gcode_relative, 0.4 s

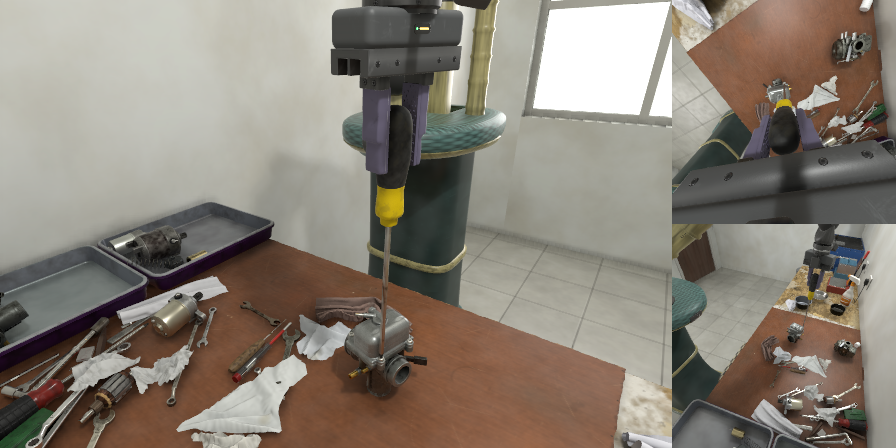R 601 315 341, 0 -2 -100, 97 -24 0, 33. Camera 923 502 437, -71 -57 -41, -62 79 -3

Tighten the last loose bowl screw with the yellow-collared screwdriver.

G91 G1 X1.7 Y3.3 Z-0.1 A-0.2 B-0.5 C-21.3 S23.5
